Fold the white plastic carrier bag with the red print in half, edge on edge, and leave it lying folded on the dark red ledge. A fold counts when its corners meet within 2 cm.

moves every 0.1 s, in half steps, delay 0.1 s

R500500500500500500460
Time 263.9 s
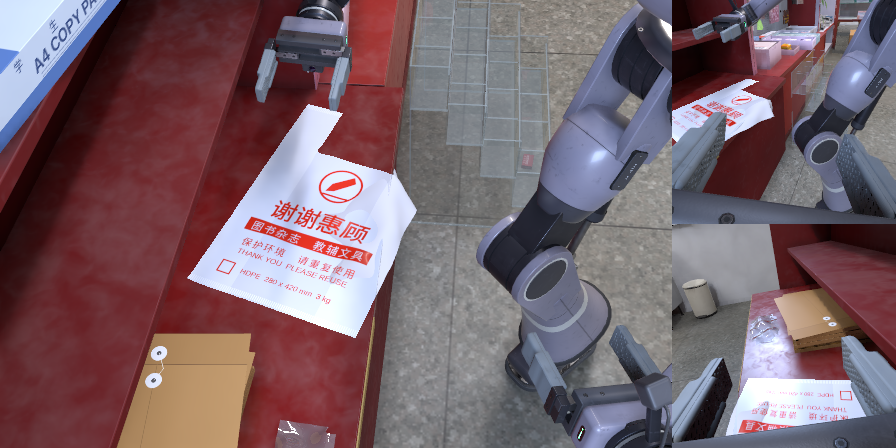C550 R472686462478517404402497521094e544637511 L550689365478516596596522518094e620644335

R501506498504500502460
R499514497511502505460
R499528493520502510500
R498538490527502513469
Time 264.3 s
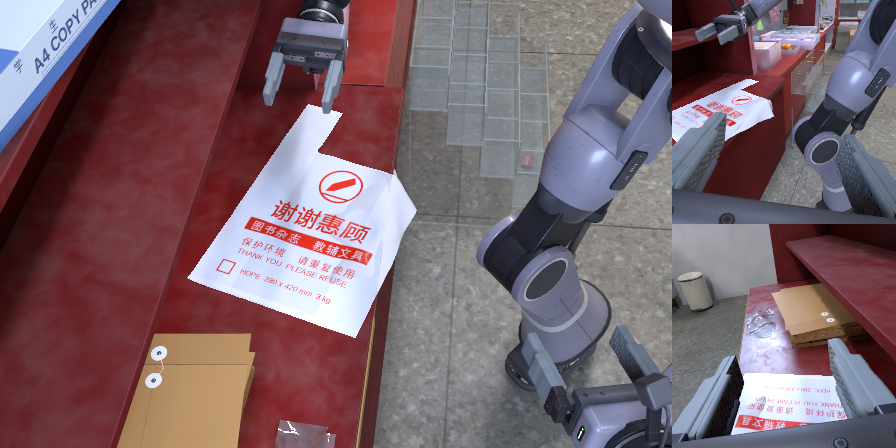C550 R472688461477521405403493522058e544637512 L550689365478516596596522518094e620644335

R499546488532502516500
R499548488534504517500
R499548488534504517500
R498546490534504517500
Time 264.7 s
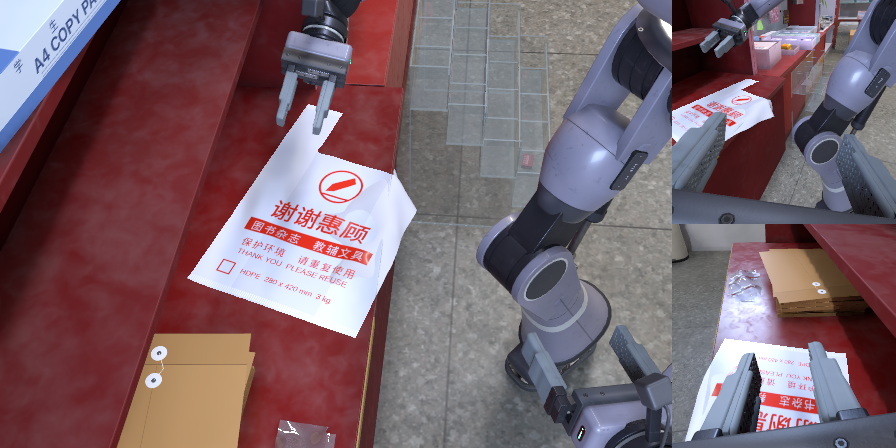C550 R472697459472539412405478520042e547637512 L550689365478516596596522518094e620644335

R498544490534504517500
R498544490532504516500
R498544490532502516500
R497544492534504517500
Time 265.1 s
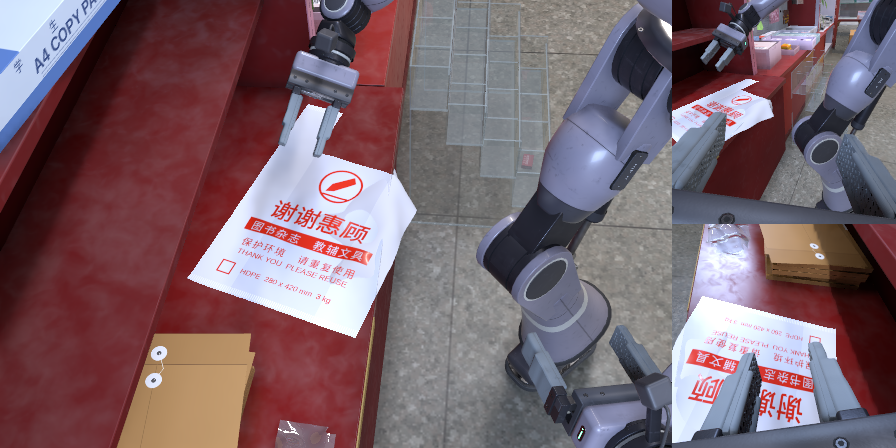C550 R471707457465555425409462515042e550637512 L550689365478516596596522518094e620644335

R497544492534504517500
R499544493532504516500e487494504
R496542494532504516500e477492506
R498536495529502514500e484500496
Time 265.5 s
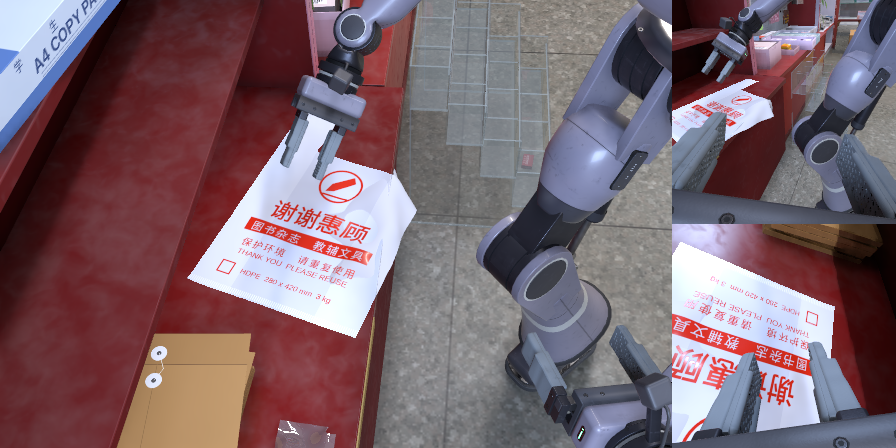C550 R471716455456567441414449507042e549637512 L550689365478516596596521518094e620644335

R497530492525502513500e503514481
R496524494520502510500e517522470
R499518497514502507500e520520474
hold
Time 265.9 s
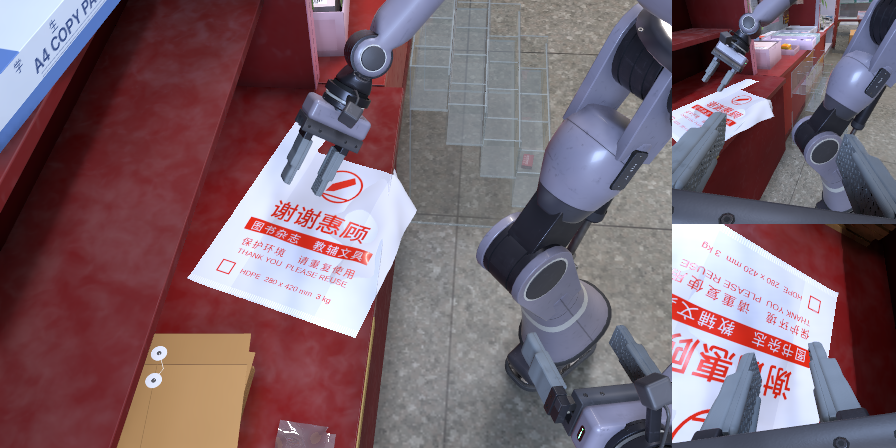C550 R470722454449572453419442499042e548639509 L550689365478516596596521518094e620644335

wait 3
R500500500
hold
hold
Re509510500 Le508510497
Re513516502 L500498500e513516497
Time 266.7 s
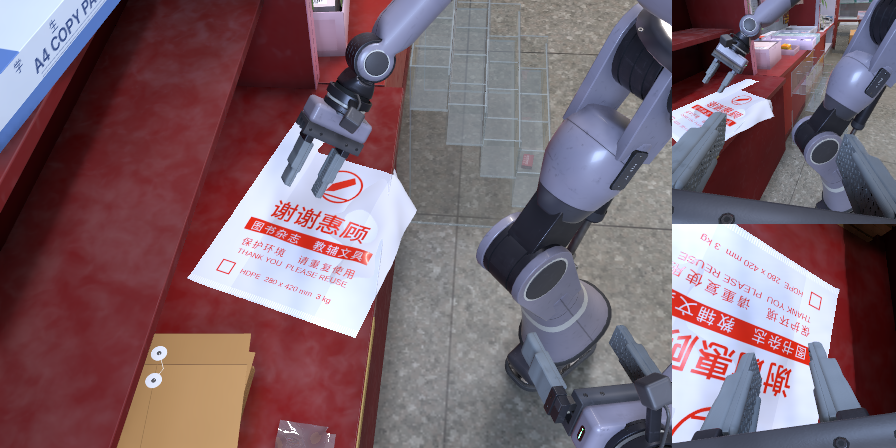C550 R470723454448572454419441498042e550641507 L550689365478516596596522518094e620644335

R500498500e513518504 Le513520497
Re511516505 Le513518497
Re512520504 Le513522496
Re513522504 Le513524496
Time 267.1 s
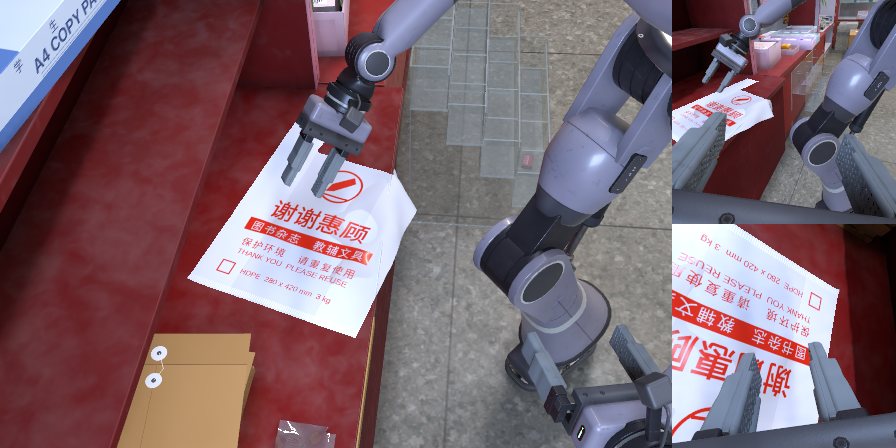C550 R470723454448572454419441498042e553645508 L550689365478516596596521518094e623649334

Re513524506 Le513526496
Re513526506 Le514528494
Re513528506 Le514530494
Re513530506 Le514532494
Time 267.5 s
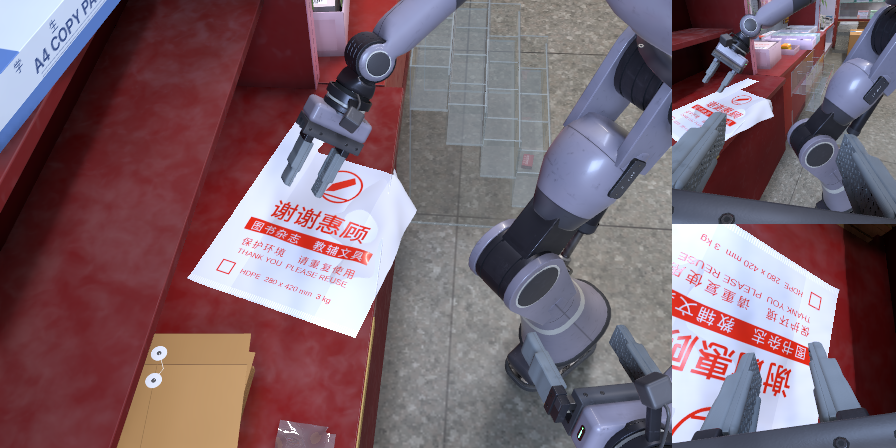C550 R470723454448572454419441498042e555649509 L550689365478516596596521518094e625653333

Re512530508 L499498502e514534494
Re512534508 Le514536494
Re511534510 Le513538493
Re509536509 Le513538493
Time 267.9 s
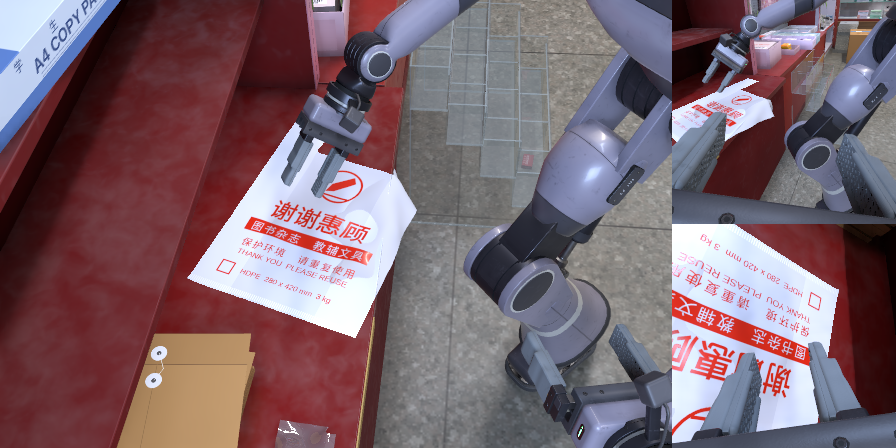C550 R470723454448572454419441498042e558655510 L550689365478516596596522518094e628660332

Re508536511 Le511538492
Re506536510 Le509538491
Re506536510 Le509538491
R499498502e504536509 Le506538492
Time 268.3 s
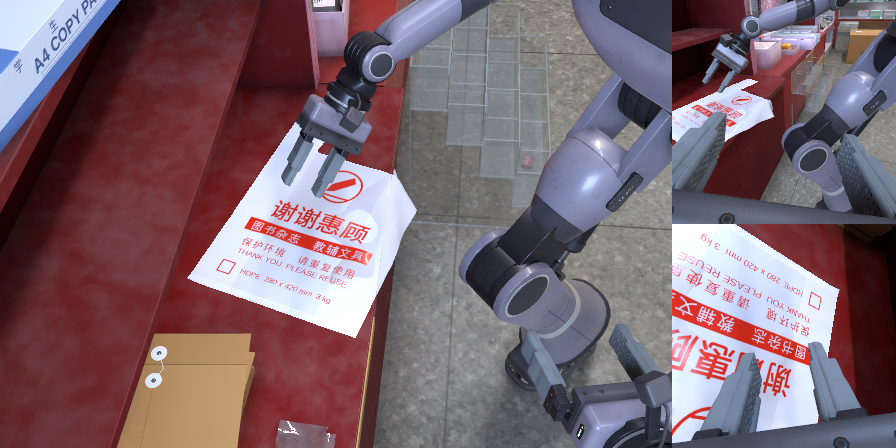C550 R470723454448572454419441498042e560665513 L550689365478517596596521518094e631670330

Re504534511 Le506538492
Re502534510 Le504538491
Re500536509 L500500500e504538491
Re500536509 Le503538490
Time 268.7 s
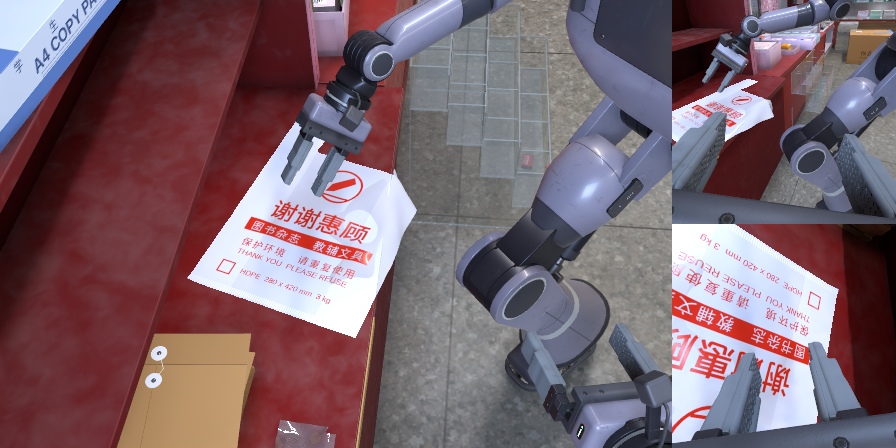C550 R470722454448572454419441498042e560672515 L550689365478516596596522518094e632678328

Re497536510 Le502538492
Re497536510 Le500538491
Re496536509 Le498538490
R500502500e496536509 Le498536490
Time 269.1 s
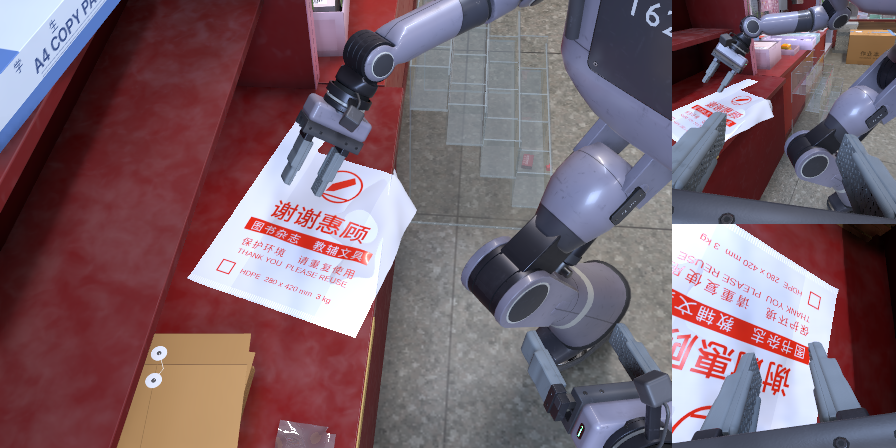C550 R470722454448572454419441498042e560678516 L550689365478516596596522518094e632684326

Re494536508 L500500500e498536490
Re494536508 Le496536489
Re491536509 Le496536491
Re489536508 Le494536490
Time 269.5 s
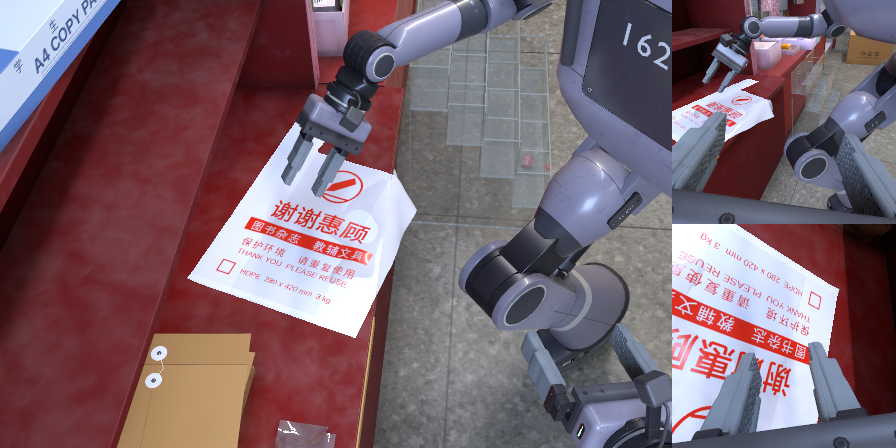C550 R470723454448572454419441498042e559685518 L550689365478516596596521518094e632691324

Re489536508 Le494536490
Re489536508 Le492536489
Re487534509 Le492534489
Re485534508 L499500502e490534488
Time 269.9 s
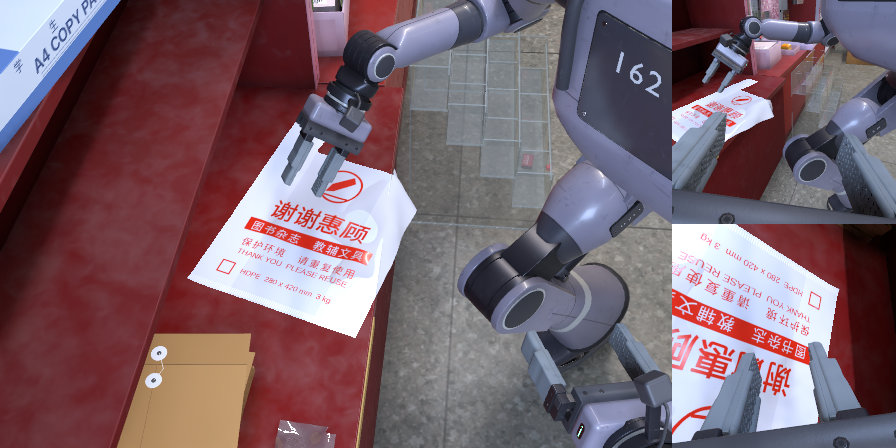C550 R470722454448572454419441498042e557693520 L550689365478516596596522518094e631699322

Re485534508 Le490534488
R499500502e486532506 Le491530491
Re488526505 Le493524492
Re489522504 L500500500e494520495
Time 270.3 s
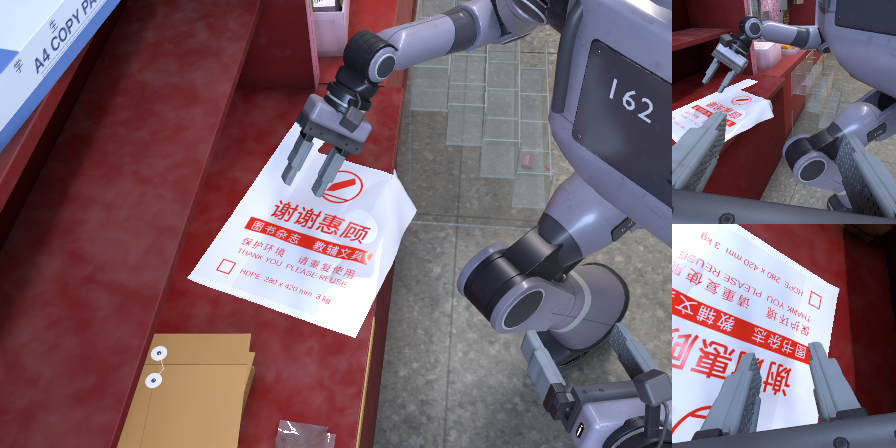C550 R470723454448572454419441498042e554700522 L550689365478516596596521518094e629706320

R498502499e489520504 Le494518495
Re490518502 Le494516495
R500502500e492516503 L500502500e496514496
Re493512501 Le496512496
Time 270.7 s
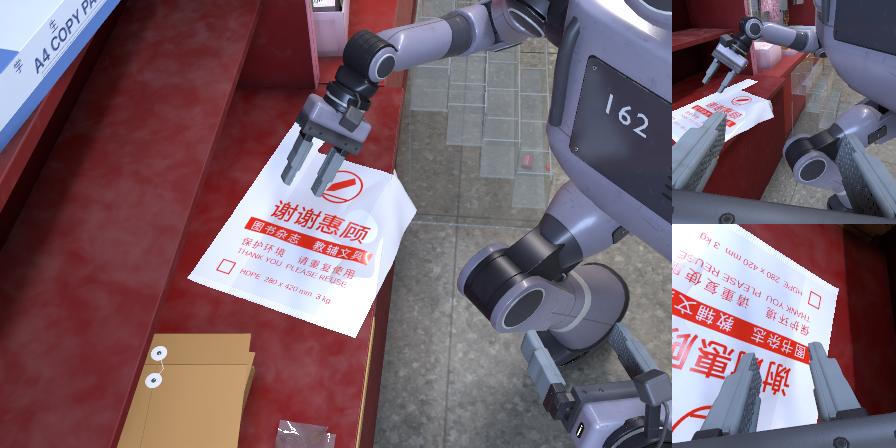C550 R470723454448572454419441498042e552705522 L550689365478516596596522518094e627710318

hold
Re496508500 Le498508499
hold
hold
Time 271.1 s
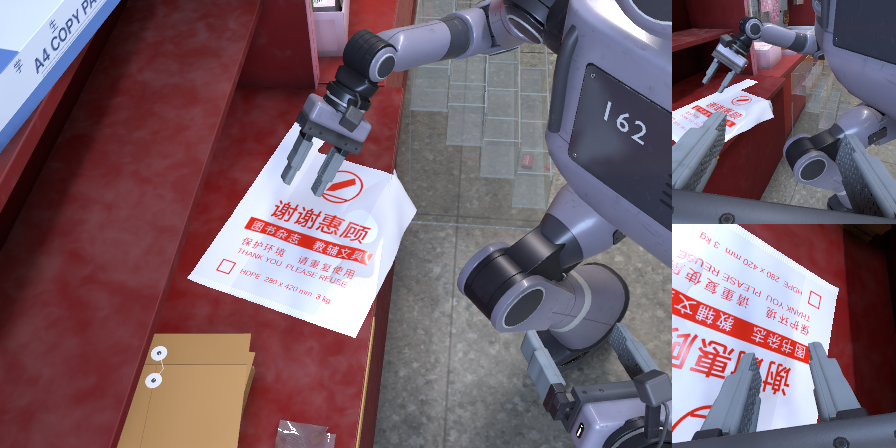C550 R470723454448572454419441498042e551706523 L550689365478516596596522518094e626712318

hold
R500502500
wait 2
R503512499
R505522498
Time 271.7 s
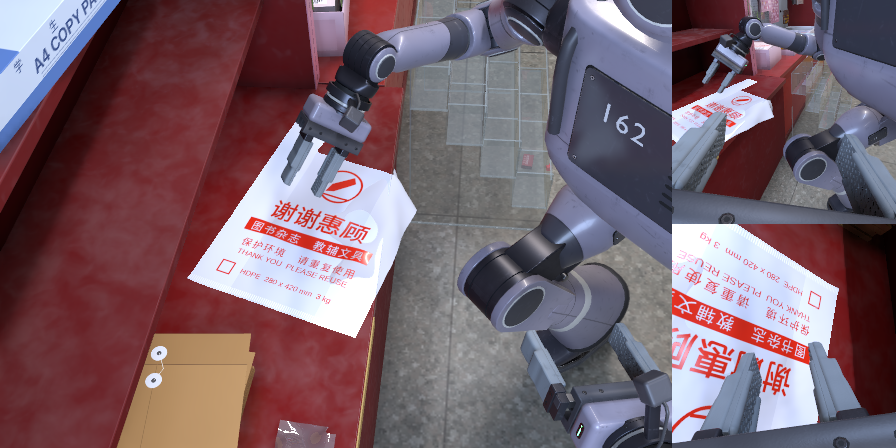C550 R470723454448572454419441498042e551706523 L550689365478516596596522518094e626711318

R508534497
R510540498503500499500
R508538497
R505526498
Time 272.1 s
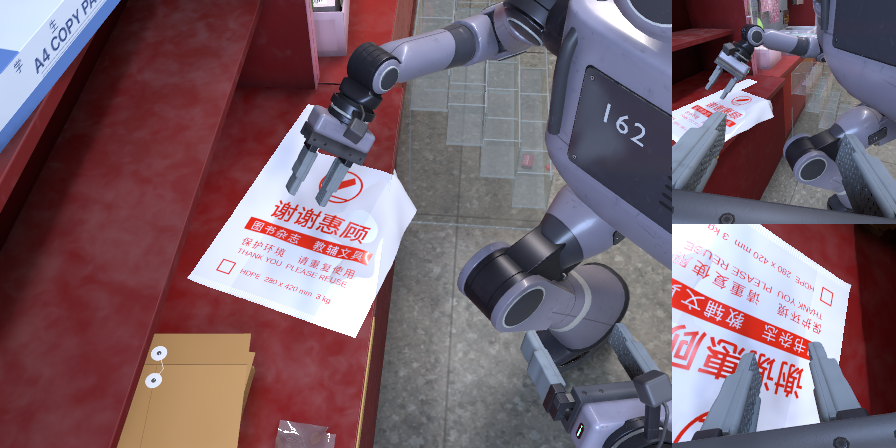C550 R472729453449573455419441497042e555708521 L550689365478516596596522518094e626712318

R504514497
hold
hold
hold
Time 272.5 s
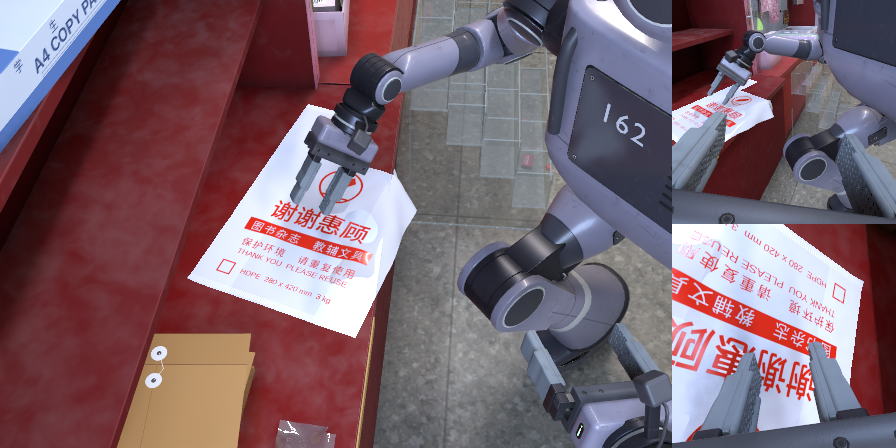C550 R472733453449573455419441497042e556709521 L550689365478516596596522518094e626712318

R500502500
R500508500
R500512500
R502514501498498499500
R501512503
